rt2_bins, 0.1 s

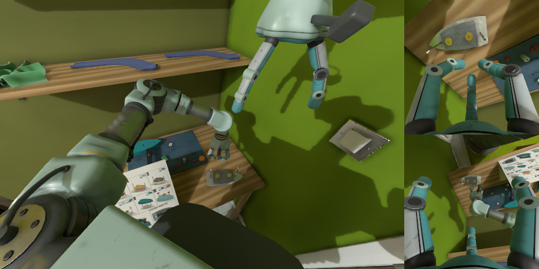R 383 23 619, 0 0 -100, 0 100 0, 142, tips 0 -82 147, 71 41 147, -71 41 147. L 519 137 176, 0 0 -100, -72 69 -1, 28, tips 0 22 147, 19 -11 146, -19 -11 147. Base. Camera 100 35 747, 65 30 -70, 42 -91 0

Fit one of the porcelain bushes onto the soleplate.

0 128 128 128 128 128 128 0 128 128 128 128 128 128 128 128 128 127 148 122 129 128 138 205 128 128 128 128 128 128 128 128 128 128 128 128
